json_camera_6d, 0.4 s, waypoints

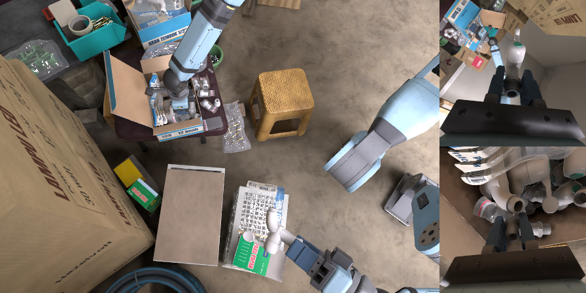R -135 -141 1027, 0 37 93, -10 -93 36, 23. L 155 204 571, -76 -54 36, -36 -10 -93, 28. Camera 1311, 0 -37 -93
{"right": {"position": [-0.135, -0.141, 1.027], "rotation": [-0.995, 0.094, -0.033, -0.100, -0.926, 0.365], "gripper": 0.023}, "left": {"position": [0.155, 0.204, 0.571], "rotation": [-0.532, 0.838, 0.120, -0.365, -0.099, -0.926], "gripper": 0.028}}

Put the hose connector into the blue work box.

{"right": {"position": [-0.135, -0.142, 1.025], "rotation": [-0.994, 0.101, -0.042, -0.109, -0.925, 0.365], "gripper": 0.034}, "left": {"position": [0.155, 0.203, 0.571], "rotation": [-0.532, 0.838, 0.120, -0.364, -0.098, -0.926], "gripper": 0.000}}
